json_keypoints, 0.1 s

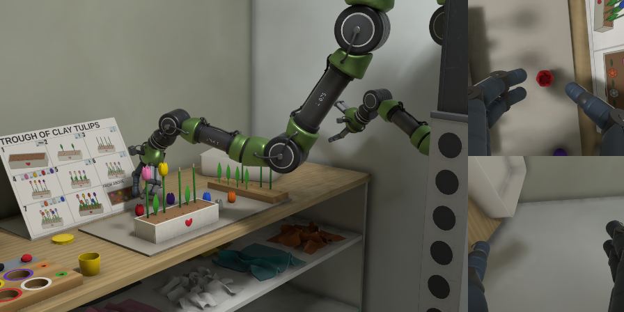R 572 -253 212, 99 -7 -12, 12 0 99, 126, tips 0 -75 146, 12 74 147, -12 74 147. L 632 529 79, 1 36 -93, 100 -5 -1, 43, tips 0 31 145, 12 -29 146, -12 -30 146. Base. Camera -872 1472 611, 73 -64 -23, -66 -75 0
{"right": {"points": [453.2, -244.6, 226.7, 563.2, -252.7, 139.7, 580.9, -253.2, 284.8], "thumb": [0.0, -74.9, 145.6], "index": [11.5, 73.7, 146.7], "middle": [-11.5, 73.7, 146.7]}, "left": {"points": [630.8, 485.5, 190.6, 663.2, 527.7, 78.5, 600.2, 530.8, 79.2], "thumb": [0.0, 30.7, 145.2], "index": [11.5, -29.5, 146.3], "middle": [-11.5, -29.5, 146.2]}, "base": [0.0, 0.0, 0.000]}

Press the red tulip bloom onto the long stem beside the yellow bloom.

{"right": {"points": [453.0, -244.4, 226.8, 563.1, -252.3, 139.8, 580.6, -253.0, 284.8], "thumb": [0.0, -74.8, 145.6], "index": [11.5, 73.6, 146.8], "middle": [-11.5, 73.6, 146.8]}, "left": {"points": [632.8, 484.2, 185.0, 666.3, 527.8, 73.8, 603.5, 530.8, 73.9], "thumb": [0.0, 30.8, 145.2], "index": [11.5, -29.8, 146.2], "middle": [-11.5, -29.6, 146.2]}, "base": [-0.1, 0.2, 0.000]}
